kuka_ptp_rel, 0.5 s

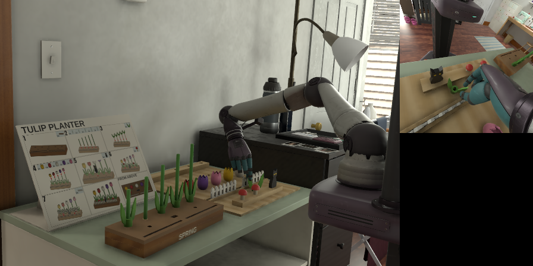R joints 43 72 55 61 -33 104 -122, 507 -155 62, -20 -17 -97, -66 75 0, 4, tips 15 33 125, 16 61 125, 6 43 74, -10 40 66, -22 39 60. Torso joints 613. Base. Camera -331 1245 495, 60 -78 -17, -79 -61 5

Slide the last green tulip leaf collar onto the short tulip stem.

PTP_REL {A1 -0.02, A2 0.05, A3 -0.08, A4 0.05, A5 0.00, A6 -0.12, A7 -0.02}
GRIP(0.0)
SET_thumb({thumb_x -0.2, thumb_y 6.7, thumb_z -0.1})
SET_index({index_x 0.6, index_y -5.1, index_z -0.4})
